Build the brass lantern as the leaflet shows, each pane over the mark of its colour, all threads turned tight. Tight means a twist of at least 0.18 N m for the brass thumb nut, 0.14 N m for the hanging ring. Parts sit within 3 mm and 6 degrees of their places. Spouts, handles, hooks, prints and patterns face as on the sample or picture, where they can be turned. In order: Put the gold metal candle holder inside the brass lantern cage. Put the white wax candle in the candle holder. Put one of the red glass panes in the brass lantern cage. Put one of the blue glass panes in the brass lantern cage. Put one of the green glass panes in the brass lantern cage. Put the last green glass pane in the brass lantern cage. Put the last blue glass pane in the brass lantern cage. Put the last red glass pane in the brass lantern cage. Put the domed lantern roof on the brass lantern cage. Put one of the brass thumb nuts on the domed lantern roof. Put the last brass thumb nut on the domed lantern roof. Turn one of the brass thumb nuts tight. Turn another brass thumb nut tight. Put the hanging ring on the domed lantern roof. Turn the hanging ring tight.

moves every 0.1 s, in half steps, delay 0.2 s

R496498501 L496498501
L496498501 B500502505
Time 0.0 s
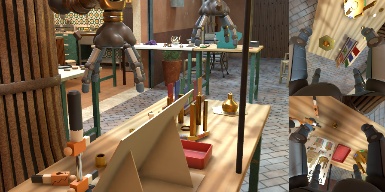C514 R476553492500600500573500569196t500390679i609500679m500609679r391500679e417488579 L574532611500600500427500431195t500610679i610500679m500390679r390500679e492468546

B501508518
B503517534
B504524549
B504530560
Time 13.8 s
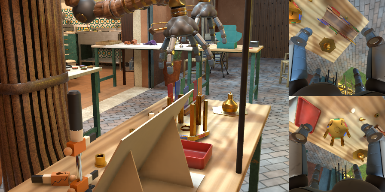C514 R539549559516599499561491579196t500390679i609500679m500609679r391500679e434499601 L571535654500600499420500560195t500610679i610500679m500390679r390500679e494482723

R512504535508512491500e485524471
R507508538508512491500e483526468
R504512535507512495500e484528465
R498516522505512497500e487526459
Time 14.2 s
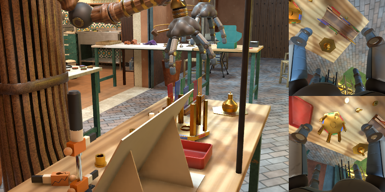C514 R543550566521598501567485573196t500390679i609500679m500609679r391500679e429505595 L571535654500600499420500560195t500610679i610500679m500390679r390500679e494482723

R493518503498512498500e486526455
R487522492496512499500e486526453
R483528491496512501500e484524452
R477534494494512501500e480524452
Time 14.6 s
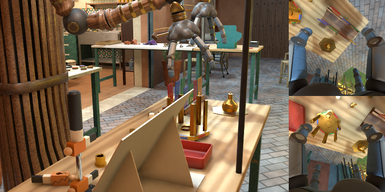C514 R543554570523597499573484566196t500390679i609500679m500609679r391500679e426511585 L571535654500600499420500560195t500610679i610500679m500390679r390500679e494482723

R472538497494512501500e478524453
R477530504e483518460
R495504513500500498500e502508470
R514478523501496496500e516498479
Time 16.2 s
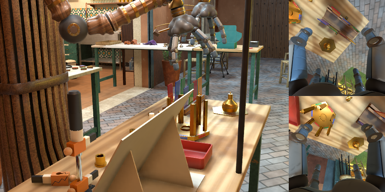C514 R547547584530596498564481574196t500390679i609500679m500609679r391500679e431515560 L571535654500600499420500560195t500610679i610500679m500390679r390500679e494483723

R488500512498490502500e512494470
R484502511497490504500e514494470
R480506509497488504500e512496470
R478510508497490504500e510496469
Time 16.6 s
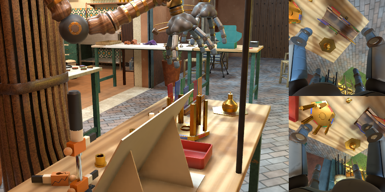C514 R545546587529596498557484580196t500390679i609500679m500609679r391500679e432514554 L571535654500600499420500560195t500610679i610500679m500390679r390500679e494482723

R483500503501498504500e514492466
R496478497508510501500e525486464
R512458490515522497500e532482459
R515450484517530497500e535478456
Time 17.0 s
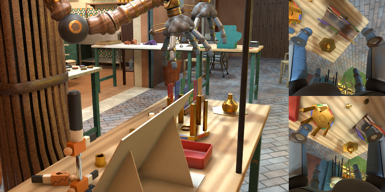C514 R542546588527596499557485581196t500390679i609500679m500609679r391500679e434513546 L571535654500600499420500560195t500610679i610500679m500390679r390500679e494482723

R514450480516532499500e533476453
R508454479516532499500e529476453
R502460476514530501500e526478450
R499466473514528501500e524476447
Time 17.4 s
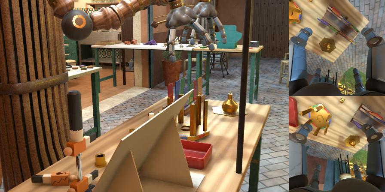C514 R545537585529596503572476565196t500390679i609500679m500609679r391500679e440509537 L571535654500600499420500560195t500610679i610500679m500390679r390500679e494482723

R495470473514528503500e520476447
R491476470511528504500e518476446
R488480467509528506500e514476448
R482486464509528506500e510476447
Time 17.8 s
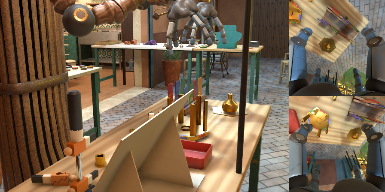C514 R545530580529595506585471545196t500390679i609500679m500609679r391500679e443505525 L571535654500600499420500560195t500610679i610500679m500390679r390500679e494483723

R480488466509528508500e508476447
R476492465507526507500e506476448
R474496463506524509500e503476450
R472500462506524509500e501478451
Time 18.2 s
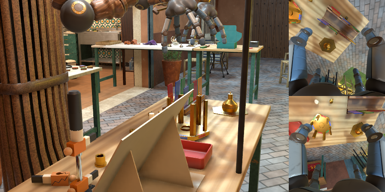C514 R541528572526596506594473521196t500390679i609500679m500609679r391500679e443501514 L571535654500600499420500560195t500610679i610500679m500390679r390500679e494482723

R470500464504524509500e499478453
R470502464504524509500e498478455
R468506464504524511500e496478457
R466508463502522511500e495480458
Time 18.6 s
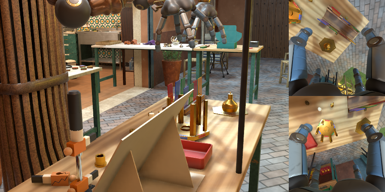C514 R535528564521598505598479502196t500390679i609500679m500609679r391500679e441497503 L571535654500600499420500560195t500610679i610500679m500390679r390500679e494482723

R466508465502522511500e493480462
R465508467502520511500e492480464
R465508467500520510500e492480466
R465510469500518510500e492484468
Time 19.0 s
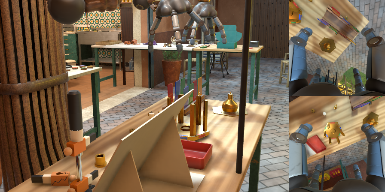C514 R528530556515599504598486485196t500390679i609500679m500609679r391500679e438494494 L571535654500600499420500560195t500610679i610500679m500390679r390500679e494482723

R467508471500518510500e493484470
R469508472501516508500e493486474
R470508474499516508500e490486476
R470508476499514508500e492486478
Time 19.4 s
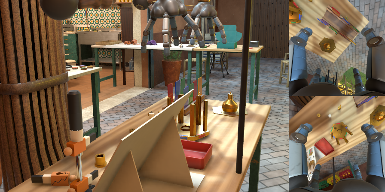C514 R521533550509600502596492471196t500390679i609500679m500609679r391500679e435491487 L571535654500600499420500560195t500610679i610500679m500390679r390500679e494483723

R471508478501512508500e493488480
R475506479501512506500e493490482
R477506483499510506500e497490485
R480504486499508506500e498490487
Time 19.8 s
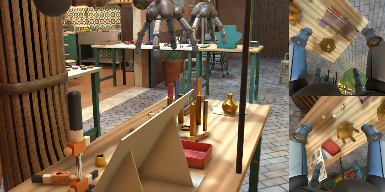C514 R516535545504600501592497462196t500390679i609500679m500609679r391500679e432489483 L571535654500600499420500560195t500610679i610500679m500390679r390500679e494482723

R482504488499506504500e498494491
R485502491499506504500e499494494
R489502492e501496496
R491500494500502502500e501496496
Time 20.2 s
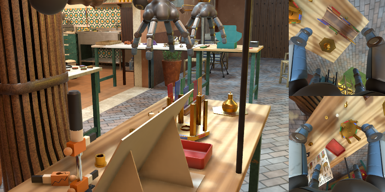C514 R512536543501600500590500457196t500390679i609500679m500609679r391500679e431488480 L571535654500600499420500560195t500610679i610500679m500390679r390500679e494482723

hold
hold
hold
hold
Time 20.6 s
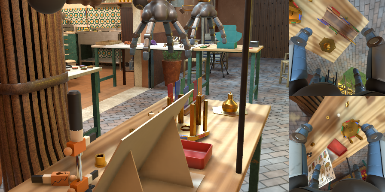C514 R512536542500600500590500456196t500390679i609500679m500609679r391500679e431487480 L571535654500600499420500560195t500610679i610500679m500390679r390500679e494482723

hold
R496498499
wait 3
R496502497 L496502499
R496512497e502514500 L496512499e509510498
R496528499e502530500 L496526499e509526498
R496540499e502540500 L498538500e507538495
R498548500e500542502 L498548498e503544492
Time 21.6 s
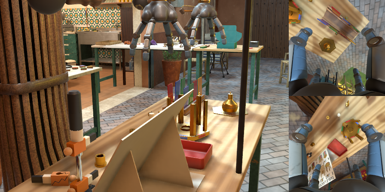C514 R511538542500600500590500456196t500390679i609500679m500609679r391500679e430491480 L570537654500600500420500560195t500610679i610500679m500390679r390500679e494485724

R498548500e500542502 L496548497e503542494
R496542499e502540502 L496540499e505540497
R496538499e502540500 L496536501e507538497
R496538499e502540500 L496536499e507540495
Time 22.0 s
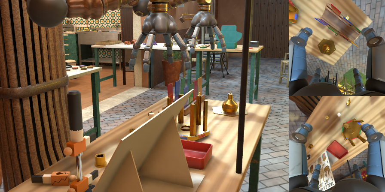C514 R512549542500600500590500456196t500390679i609500679m500609679r391500679e430500480 L571547654500600500420500560195t500610679i610500679m500390679r390500679e494495723

R496536499e504538501 L498536498e507538495
R496538499e502538500 L498538498e507538495
R498540500e502538500 L496538499e505538495
R498538500e504538501 L496536499e505538497
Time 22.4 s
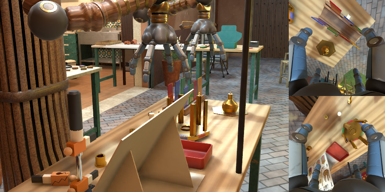C514 R511558542500600500590500456196t500390679i609500679m500609679r391500679e430509480 L571557654500600500420500560195t500610679i610500679m500390679r390500679e494503723

R496536499e504538501 L496536499e507538497
R496532499e504538499 L496532499e509536498
R496522497e507530497 L498520500e511530498
hold
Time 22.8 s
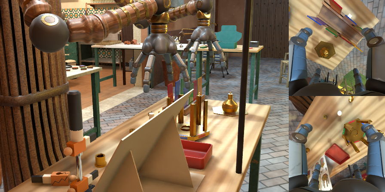C514 R511566542500600500590500456196t500390679i609500679m500609679r391500679e430517480 L570565654500600500420500560195t500610679i610500679m500390679r390500679e494512723

hold
R498498500
hold
hold
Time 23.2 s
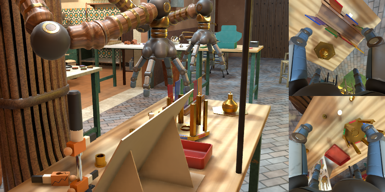C514 R511568542500600500590500456196t500390679i609500679m500609679r391500679e431519480 L571566654500600499420500560195t500610679i610500679m500390679r390500679e494514724

Ri501500500r499500500
Ri507500497r493500497
Ri517500492r483500492
Ri526500486r474500486
Ri525500485r475500485 L496498499
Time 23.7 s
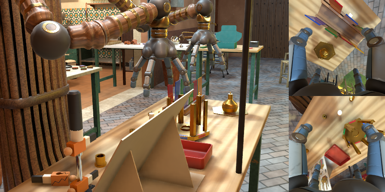C514 R511568542500600500590500456196t500390679i617500676m500609679r383500676e431519480 L571567654500600499420500560195t500610679i610500679m500390679r390500679e494514724

Ri519500486r481500486
Ri511500491r489500491
hold
hold
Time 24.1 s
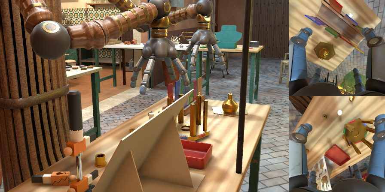C514 R511568542500600500590500456196t500390679i644500659m500609679r356500659e431519480 L571566654500600499420500560195t500610679i610500679m500390679r390500679e494514724

Rt500498498m500499499
Rt500516505m500484505
Rt500524507
Rt500524506m500484504
Rt500525504m500484503
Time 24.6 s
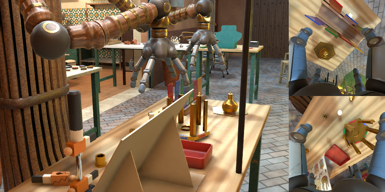C514 R511568542500600500590500456174t500404683i646500657m500598682r354500657e431519480 L571567654500600499420500560195t500610679i610500679m500390679r390500679e494514724

Rt500525502m500484502
Rt500525501m500484502
Rt500525499m500486501
Rt500521499m500489500
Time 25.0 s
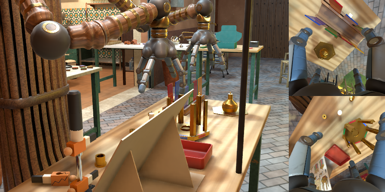C514 R511568542500600500590500456123t500437687i646500657m500579685r354500657e431519480 L571567654500600499420500560195t500610679i610500679m500390679r390500679e494514724

Rt500520497m500493499
Rt500519497m500495499
Rt500519496m500495499
Rt500518495m500495498
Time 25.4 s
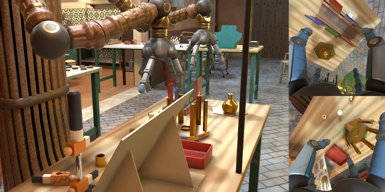C514 R511568542500600500590500456083t500465684i646500657m500567685r354500657e431519480 L571567654500600499420500560195t500610679i610500679m500390679r390500679e494514724

Rt500514495m500495498 Li506500498r494500498
Rt500508497m500495498 Li516500493r484500493
Rm500495498 Li525500487r475500487
Rm500495498 Li527500483r473500483
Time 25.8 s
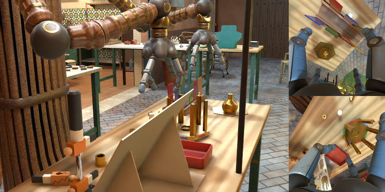C514 R511568542500600500590500456059t500483679i646500657m500562683r354500657e431519480 L571567654500600499420500560195t500610679i613500678m500390679r387500678e494514724

Rm500495498 Li519500487r481500487
Rm500495498 Li512500491r489500491
Rm500496498 Lr495500496
hold
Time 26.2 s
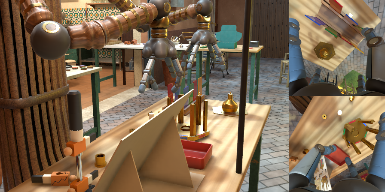C514 R511568542500600500590500456050t500485679i646500657m500555680r354500657e431519480 L571567654500600499420500560195t500610679i645500659m500390679r355500659e494514724

R494500497500502498500 Lt500497500m500503500
R479510484500506498500e484484475 Lt500492500m500509500
R461522466498510498500e469464446 Lt500488500m500512500
R439534444499516496500e438472438 Lt500490500m500511500
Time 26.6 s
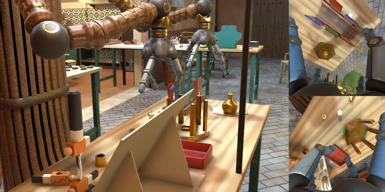C514 R510569541500600500589500454048t500485679i646500657m500552679r354500657e429518478 L571567654500600499420500560191t500606679i645500659m500395679r355500658e494514724

R422546429499520496500e403502452 Lt500493500m500511500
R415550423499522496500e382520468 Lt500495500m500511500
R413550423497524495500e378520477 Lt500495500m500511500
R413552423496524497500e379514484 Lt500494500m500511500
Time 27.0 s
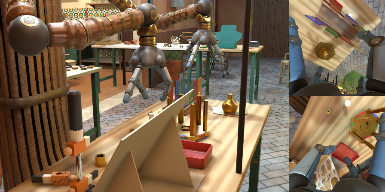C514 R497577529503600498583496444048t500485679i646500657m500552679r354500657e409517467 L571567654500600499420500560167t500594679i645500659m500408679r355500658e494514724

R415554423496524497500e382508488 Lt500492500m500511500
R415552423496524497500e383500493 Lt500492500m500511500
R415552421496524497500e387494495 Lt500492500m500512500
R417550423496522497500 Lt500492500m500512500
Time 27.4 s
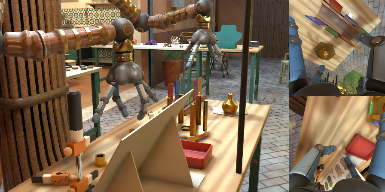C514 R477590510506600495569492428048t500485679i646500657m500552679r354500657e381519464 L571567654500600499420500560141t500584679i645500659m500424679r355500658e494514724

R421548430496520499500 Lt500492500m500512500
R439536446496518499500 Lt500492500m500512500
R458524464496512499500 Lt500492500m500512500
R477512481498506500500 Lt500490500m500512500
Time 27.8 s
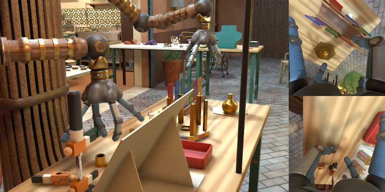C514 R462600496507599491558489419048t500485679i646500657m500552679r354500657e359517465 L570566654500600499420500560119t500575679i645500659m500436679r355500658e494514724

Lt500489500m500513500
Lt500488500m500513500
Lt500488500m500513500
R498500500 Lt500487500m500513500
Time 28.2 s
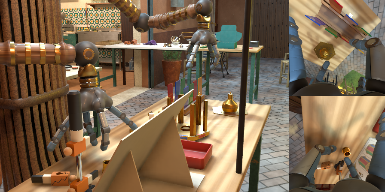C514 R458602493507599490555488417048t500485679i646500657m500552679r354500657e356517465 L571566654500600500420500560091t500562679i645500659m500452679r355500658e495514723

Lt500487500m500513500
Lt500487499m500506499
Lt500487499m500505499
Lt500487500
